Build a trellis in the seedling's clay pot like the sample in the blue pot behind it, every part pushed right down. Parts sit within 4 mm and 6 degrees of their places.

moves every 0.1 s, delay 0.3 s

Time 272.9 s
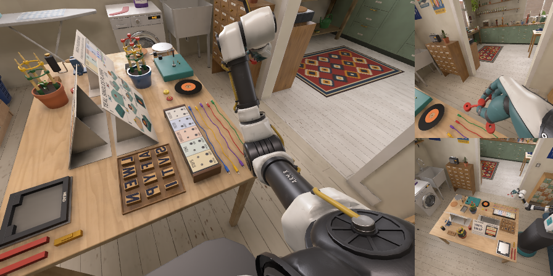C549 R533572410464574557585500553006t515533624i515563625m507545563r490542556l478541551e538600320 E473547

B501518498
B502524497
B503530496
B503536495
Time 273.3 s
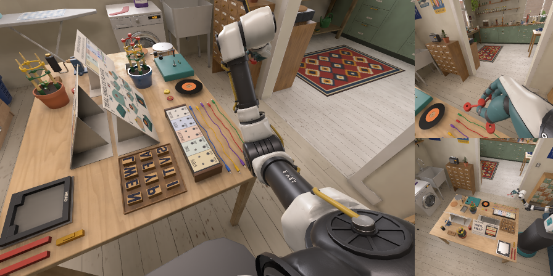C549 R533572410464574557585501553006t515533624i515563625m507545563r490542556l478541551e537600319 E473547

B503541494
B503546494
B504551493
B505555493
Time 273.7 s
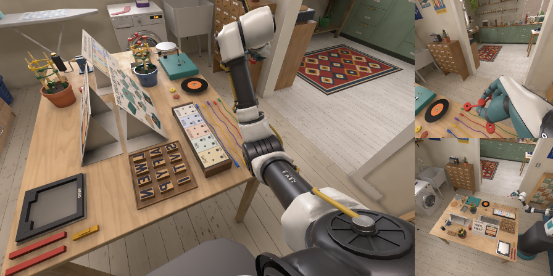C549 R533572410464574557585500553006t515533624i515563625m507545563r490542556l478541551e537600320 E473547

B505559493
B505563492
B505566491
B506569491
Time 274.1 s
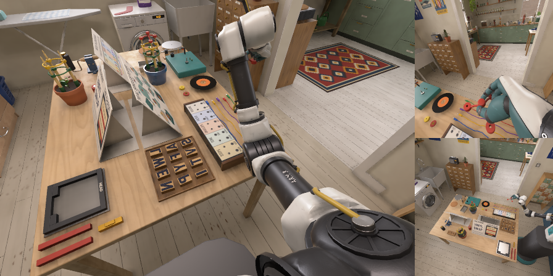C549 R533572410464574557585500553006t515533624i515563625m507545563r490542556l478541551e537600320 E473547

B506570491
B506572491
B506575490
B506576490
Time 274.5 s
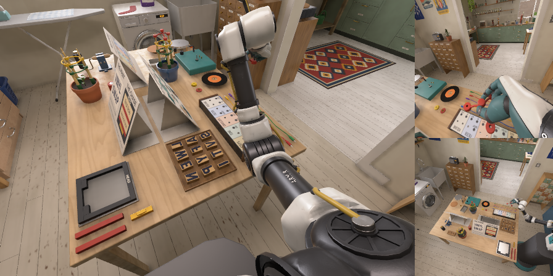C549 R533572410464573557585500553006t515533624i515563625m507545563r490542556l478541551e538600320 E473547

B506576490
B507575490
B507574490
B506572491
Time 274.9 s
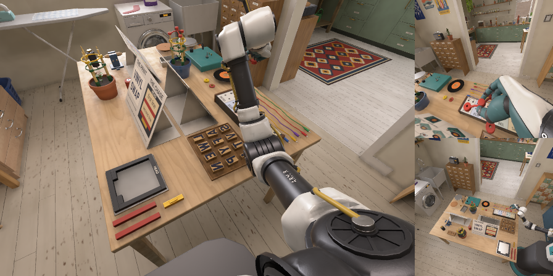C549 R533572410464574557585500553006t515533624i515563625m507545563r490542556l478541551e538600320 E473547

B505569491
B505568491
B506566491
B505562492
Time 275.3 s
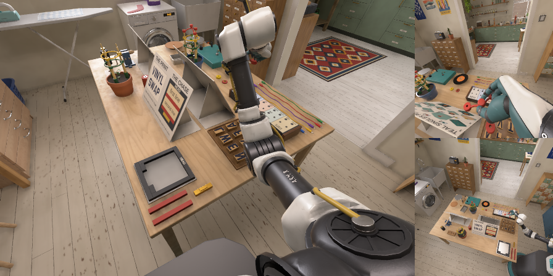C549 R534572410464574557585500553006t515533624i515563625m507545563r490542556l478541551e539600320 E473547

R499498499 B505558493
B504554493
B504549493
B504546494
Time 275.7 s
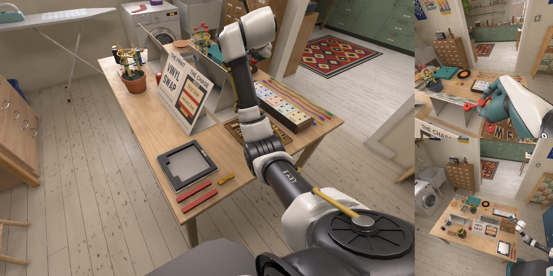C549 R534572410464574557585500553006t515533624i515563625m507545563r490542556l478541551e539600320 E473547

B503540495
B502534496
B502528496
B502523497
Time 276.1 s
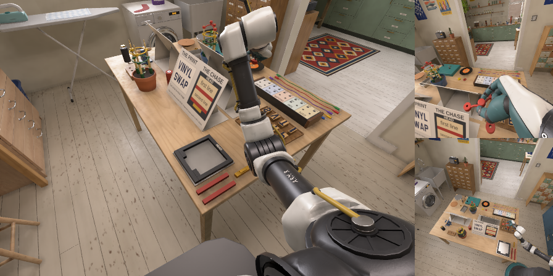C549 R534572410464574557585500553006t515533624i515563625m507545563r490542556l478541551e540600320 E473547

B502517498
B501510499
B500505499
B502502499
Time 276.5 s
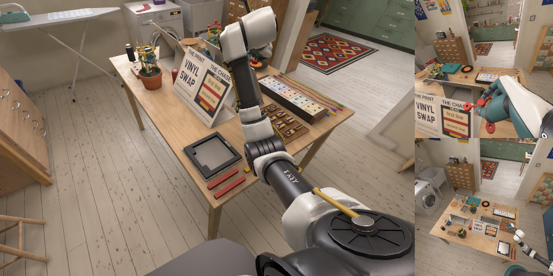C549 R534572410464574557585500553006t515533624i515563625m507545563r490542556l478541551e540600320 E473547

B505502499
B509504499
B514507498
B518510497
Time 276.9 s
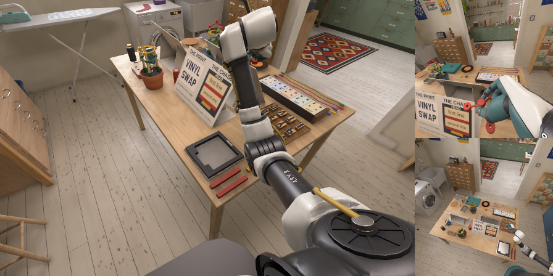C549 R534572410464573557585500553006t515533624i515563625m507545563r490542556l478541551e538600321 E473547

B522512497
B525513497
B529515496
B532516495
